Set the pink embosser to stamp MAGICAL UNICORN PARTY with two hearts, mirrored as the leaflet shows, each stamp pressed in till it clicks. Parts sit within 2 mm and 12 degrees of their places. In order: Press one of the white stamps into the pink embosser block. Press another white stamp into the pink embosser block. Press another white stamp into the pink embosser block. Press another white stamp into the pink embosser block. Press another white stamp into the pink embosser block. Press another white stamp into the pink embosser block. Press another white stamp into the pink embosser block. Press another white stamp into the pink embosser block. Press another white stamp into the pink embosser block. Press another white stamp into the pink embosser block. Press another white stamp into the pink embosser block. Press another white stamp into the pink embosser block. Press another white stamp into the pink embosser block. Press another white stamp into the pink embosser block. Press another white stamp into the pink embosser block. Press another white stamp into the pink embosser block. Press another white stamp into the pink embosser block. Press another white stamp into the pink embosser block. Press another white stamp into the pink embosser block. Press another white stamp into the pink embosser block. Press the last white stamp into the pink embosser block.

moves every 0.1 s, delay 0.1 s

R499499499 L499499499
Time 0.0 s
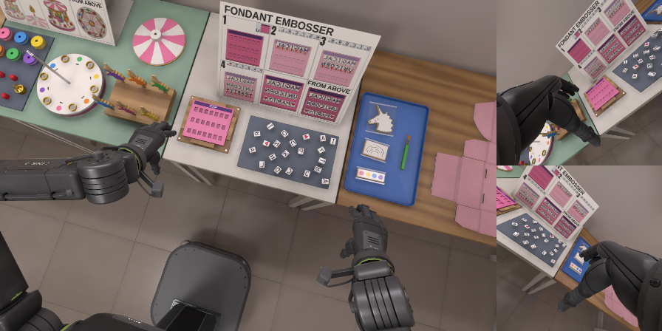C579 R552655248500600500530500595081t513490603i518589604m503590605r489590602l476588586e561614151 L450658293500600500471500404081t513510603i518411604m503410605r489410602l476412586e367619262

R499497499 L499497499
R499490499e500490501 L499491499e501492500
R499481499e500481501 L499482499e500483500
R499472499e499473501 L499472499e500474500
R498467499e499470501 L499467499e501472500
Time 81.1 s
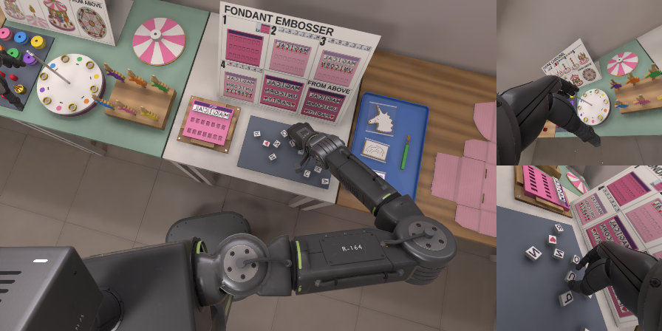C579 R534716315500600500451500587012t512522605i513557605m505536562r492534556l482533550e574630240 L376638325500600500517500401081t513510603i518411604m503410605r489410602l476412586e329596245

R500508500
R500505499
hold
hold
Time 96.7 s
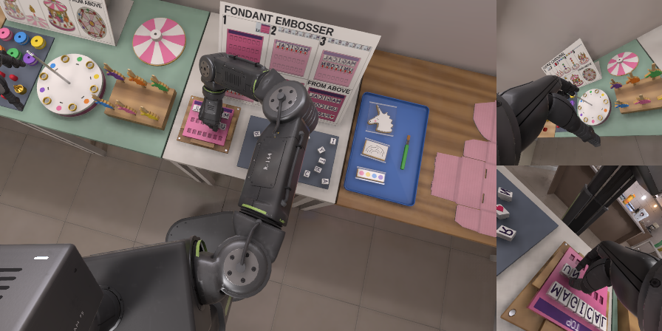C579 R473715329500600500474500403007t513526604i513553605m506538553r492536547l482535543e521635307 L376638325500600500517500401081t513510603i518411604m503410605r489410602l476412586e329597245

R501503499
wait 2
R501501499t501511497i502490497
R501500499t500504499i500496499
R501499499t500499500i500501500
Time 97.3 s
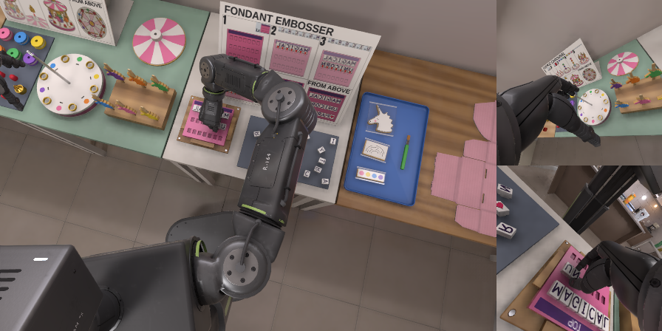C579 R473716329499600500474500403009t512525605i513554605m506538553r492536547l482535543e520636307 L376638325500600500517500401081t513510603i518411604m503410605r489410602l476412586e329597245

R501498499t500498500i500501500
R501496499t500498500i500502500
R502492498t500498500e502493499
R508484497500507500500i500501500e511487497
R517477496500516500500
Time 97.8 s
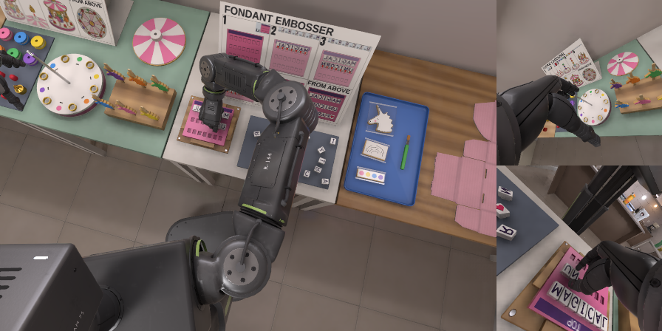C579 R474715329500600500474500403012t512523605i513556605m506538553r492536547l482535543e521635307 L376638325500600500517500401081t513510603i518411604m503410605r489410602l476412586e329597245

R531477495500529500500t500499500m500499504r500499504l500500502
R542481493500540500500m500498506r500499503l500498504
R549486492500547500500m500498506r500498506l501497504
R551489491499550501500m499500505r500499504l501498504
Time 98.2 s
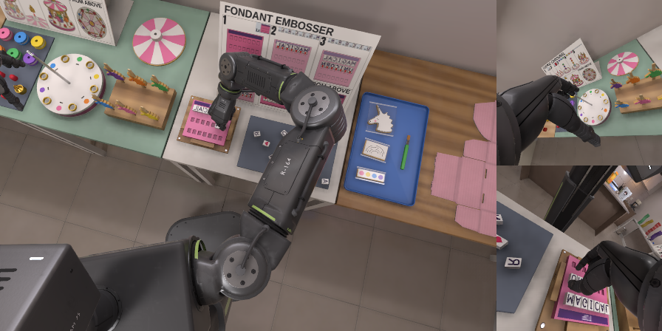C579 R484708328500600501444501417012t512522604i513557605m506536557r492535550l482534546e534630301 L376638325500600500517500401081t513510603i518411604m503410605r489410602l476412586e329596245

R552492491499551501500m499501504r500499504l500500502
R552494491499551501500m500500502l500500502
R552496491500550500500m500500502r500500502
R551497490500550500500
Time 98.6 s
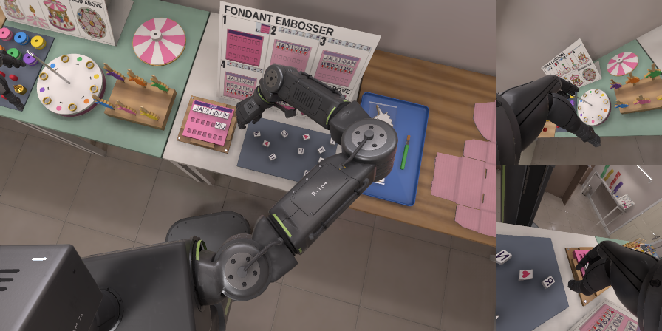C579 R503706326500600500405500469012t512522604i513557605m505536562r492534555l482533549e559628279 L376638325500600500517500401081t513510603i518411604m503410605r489410602l476412586e329596245

R551498490500550500500l500500501
R551498491500550501500
R551499491500550501500
R551499491500550500500e516508439
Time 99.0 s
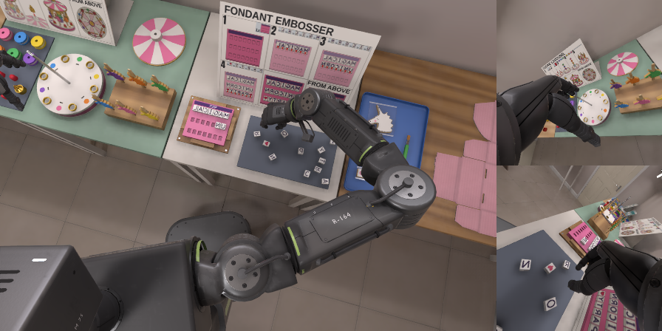C579 R518705323500600500402500519012t512522604i513557605m505536562r492534556l482533550e568629263 L376638325500600500517500401081t513510603i518411604m503410605r489410602l476412586e329596245

R551500491499550500500e512509442
R550501491500550500500e508508446
R549502491500549500500e504505454
R547502492500547500500e502501461
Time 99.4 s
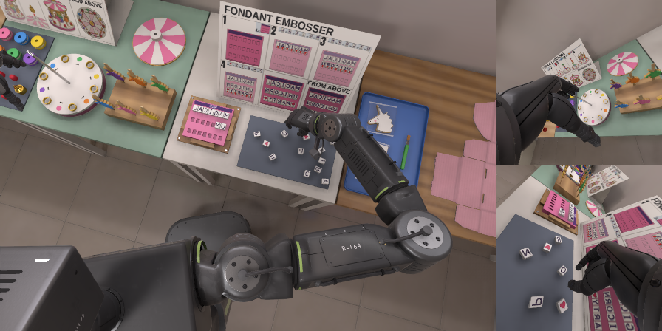C579 R535706321500600500428500570012t512522604i513557605m505536562r492534556l482533550e573632243 L376638325500600500517500401081t513510603i518411604m503410605r489410602l476412586e329597245

R544503492500544500500e500501470
R542504493500542500500e499502476
R542505493500542500500e499503478
R542507493500542500500e498508483
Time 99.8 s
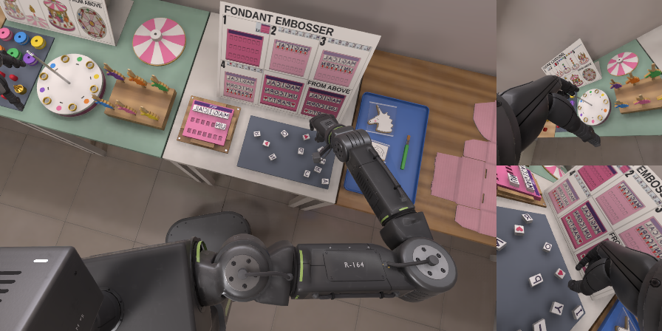C579 R550707319499600500471500596012t512522604i513557605m505536562r492534556l482533550e574633231 L376638325500600500517500401081t513510603i518411604m503410605r489410602l476412586e329596245

R542513493500542499500e498511488
R540516493500539499500e499509495
R528517495500528499500e500504502
R515514497e500502506
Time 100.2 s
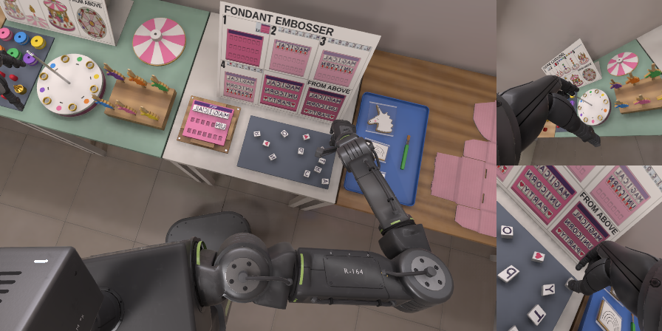C579 R565712317498600500521500598012t512522604i513557605m505536562r492534556l482533550e573636227 L376638325500600500517500401081t513510603i518411604m503410605r489410602l476412586e329597245

R505509499500506499500e501498506
Re500500505
hold
hold
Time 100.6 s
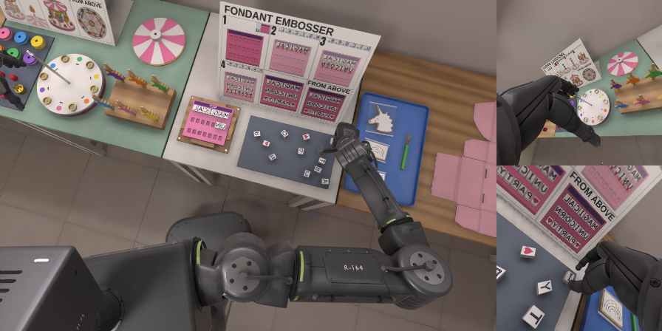C579 R566714317499600500526500597012t512522604i513557605m505536562r492534556l482533550e573636228 L376638325500600500517500401081t513510603i518411604m503410605r489410602l476412586e329596245

hold
hold
R500503499499500499500
R499507498e501497509
R499510498e501496511
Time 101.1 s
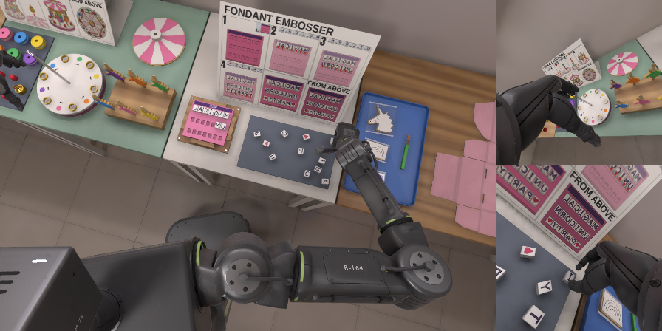C579 R566715317499600500526500597012t512522604i513557605m505536562r492534556l482533550e573636228 L376638325500600500517500401081t513510603i518411604m503410605r489410602l476412586e329596245

R499510498500500499500e501496511
R500507499e501496509
R500505499e501495507
R499502499
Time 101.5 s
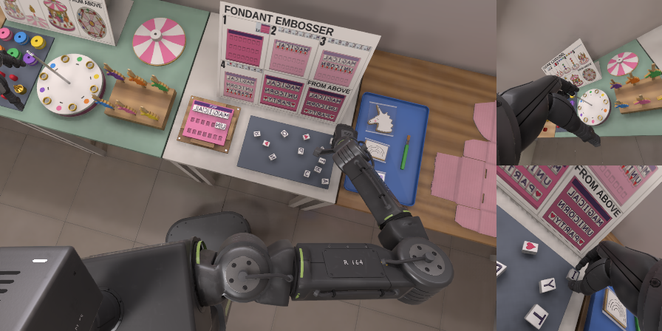C579 R566718316500600500526500597012t512522604i513557605m505536562r492534556l482533550e574634231 L376638325500600500517500401081t513510603i518411604m503410605r489410602l476412586e329596245

hold
R499500499
hold
hold
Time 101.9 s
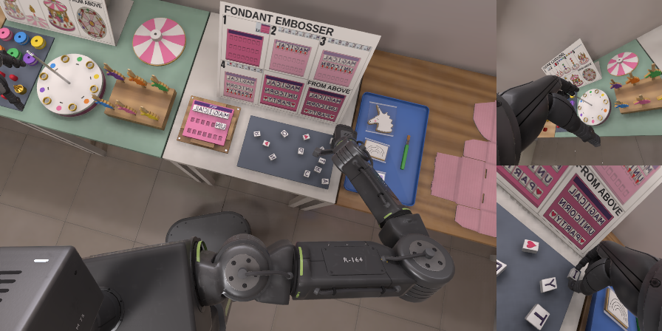C579 R566719316501600500526500597012t512522604i513557605m505536562r492534556l482533550e574634232 L376638325500600500517500401081t513510603i518411604m503410605r489410602l476412586e329596245

hold
hold
R499499499
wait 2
R499499499t500505500i500496500
hold
Ri500495500
Rt500502499i500498499
Rt501507498i501493498m500500499r500500499l501500499
Rt502512496i502488496m500500497r500500497l501500498
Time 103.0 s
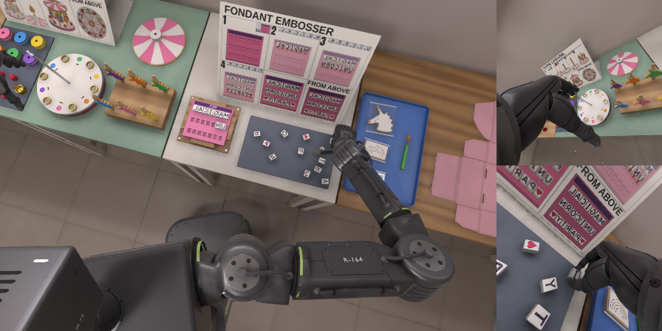C579 R566719316501600500526500597008t512525605i513555606m505536562r492534556l482533550e574634232 L376638325500600500517500401081t513510603i518411604m503410605r489410602l476412586e329596245

R499497499t502514496i502487496
R499494499m500500497l501500498
R498487499t501513496m500500497r500500498l500500498e501493497
R496479499r500500498
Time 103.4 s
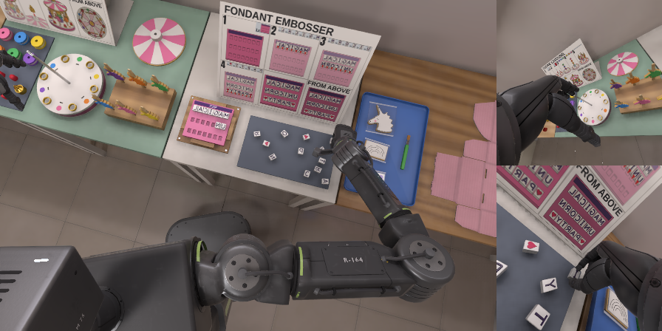C579 R566718316500600500526500597007t513526604i513554605m505536560r492534553l483533548e574634232 L376638325500600500517500401081t513510603i518411604m503410605r489410602l476412586e329596245

R484473501m500500497r500500498l500500498
R464470505
R445472508i502487496m500500497r500500498l500501498
R433477510
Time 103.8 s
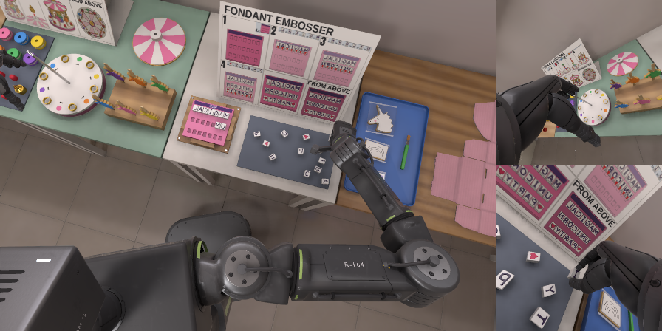C579 R562711317501600500526500597007t512526604i513554605m505537556r492534551l482533546e574631230 L376638325500600500517500401081t513510603i518411604m503410605r489410602l476412586e329597245

R428483510
R427488510m500501498r500501498l500501498
R426492510
R426494510
